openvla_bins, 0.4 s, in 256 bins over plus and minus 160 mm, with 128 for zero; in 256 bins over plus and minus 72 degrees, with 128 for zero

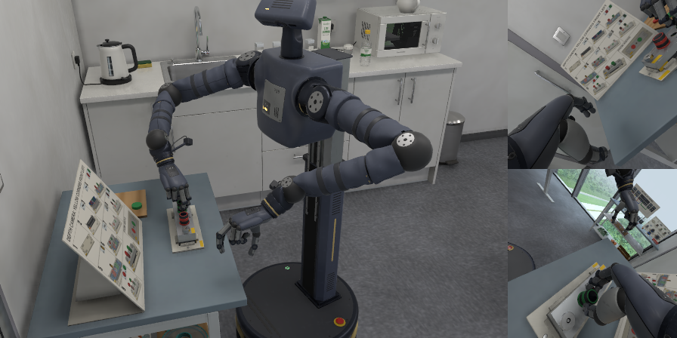R -241 113 1523, 2 88 48, 56 39 -73, 21, tips 14 29 124, 24 65 125, 6 65 125, -10 42 56, -22 42 51. L -46 215 1234, -23 95 23, 95 17 24, 66, tips 15 -6 125, 24 -87 125, 7 -87 125, -10 -40 66, -21 -39 59. Base. Camera 897, -2 -88 -48

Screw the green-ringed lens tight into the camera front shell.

128 128 128 128 150 140 18 128 128 128 128 128 128 128 128 128 128 129 127 128 128 128 128 128 128 128 128 128 175 128 128 128 128 128 128 128 128 128 128 128 128 128 128 128 128 128 128
